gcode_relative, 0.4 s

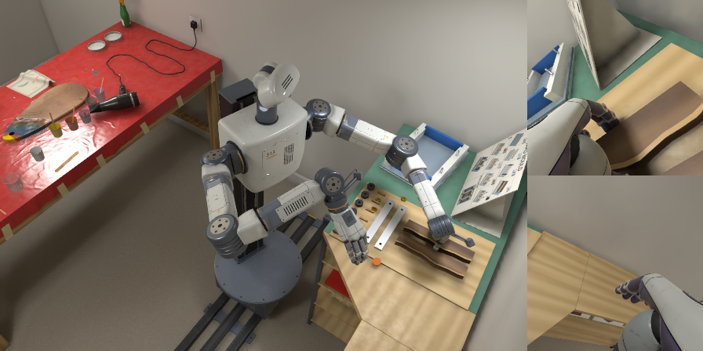R 551 -73 1160, 0 0 -100, 100 0 0, 96, tips 15 -12 123, 21 106 124, 4 106 125, -13 107 122, -28 104 102. L 635 378 867, 0 0 -100, 30 -95 0, 64, tips 15 -7 124, 24 -86 126, 6 -86 125, -10 -40 66, -21 -39 59. Base. Camera 994 -742 2296, -53 41 -74, 61 80 1

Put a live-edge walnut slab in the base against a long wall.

T2 G91 G1 X-0.2 Y0.1 Z-0.4 A0.0 B0.0 C0.0 S55.1
T2 M100 (thumb) 0.0 -5.2 0.1
T2 M100 (index) 0.1 3.8 0.1
T2 M100 (middle) 0.0 5.1 1.0
